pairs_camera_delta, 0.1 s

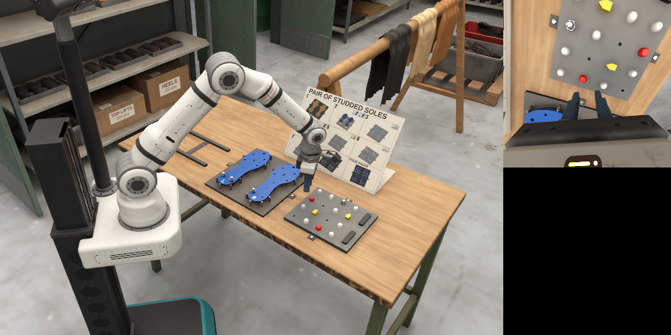R 199 64 1513, 0 80 60, -30 58 -76, 28. Base. Camera 1022, 0 -80 -59

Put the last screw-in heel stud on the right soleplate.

position x=+62 y=+6 z=-6 rotation rx=-0.5 ry=-22.6 rz=-17.3 | base forward=+0 left=+0 turn_left=+0.0
